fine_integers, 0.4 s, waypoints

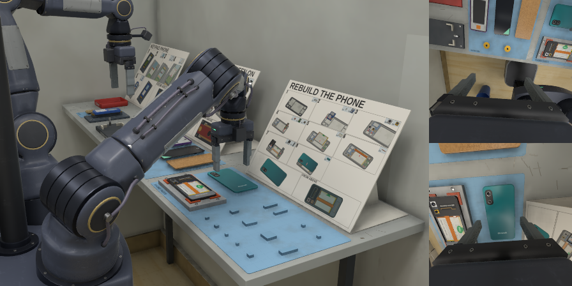R 554 68 53, -1 0 -100, 100 -4 -1, 87. L 355 346 241, 0 0 -100, 0 -100 0, 110. Base. Camera -146 -949 515, 51 80 -31, 85 -53 0
55429,6784,5333,-22623,-21730,62,8659,35546,34601,24081,31411,1,-25,11000,0,0,0

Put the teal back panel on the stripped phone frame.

55371,6761,1574,-22651,-21729,2,8659,35541,34575,24082,31416,1,-13,11000,13,18,1
